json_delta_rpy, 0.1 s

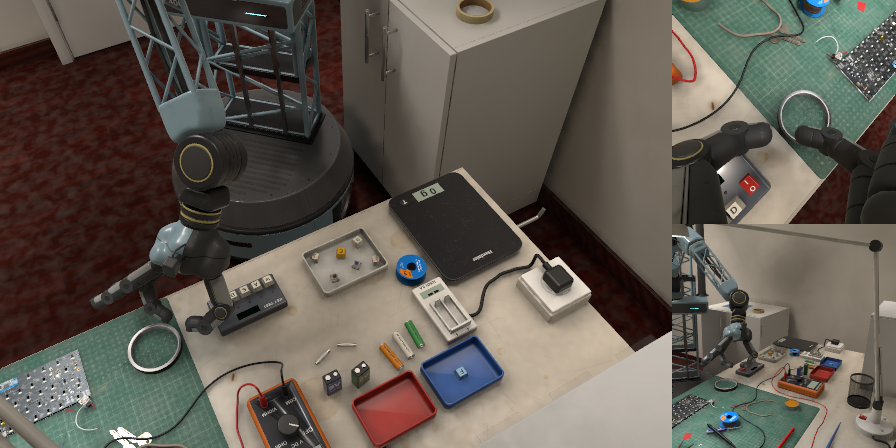R 917 298 815, 59 -12 -80, 0 -99 15, 23, tips 0 -25 158, 30 123 159, 0 22 160, -30 123 159. Camera 1286 708 1657, -59 -21 -78, -29 96 -3

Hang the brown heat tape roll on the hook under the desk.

{"arm": {"position": {"x": 3.8, "y": -0.3, "z": -3.5}}}
